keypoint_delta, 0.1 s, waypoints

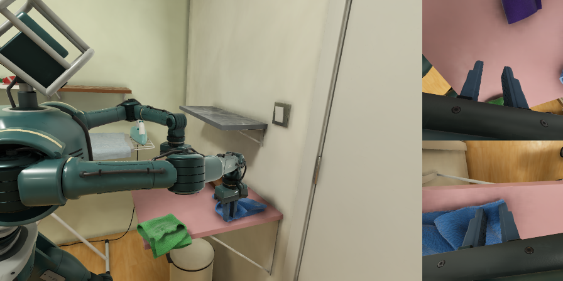R 95 475 754, 1 100 -1, -83 1 -56, 19. L -117 375 877, 0 100 0, 96 0 -28, 28. Base. Camera 490, 2 26 97, 100 -7 0

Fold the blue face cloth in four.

R504502502492501495505501503 L500500500500500500500500499 B500500500
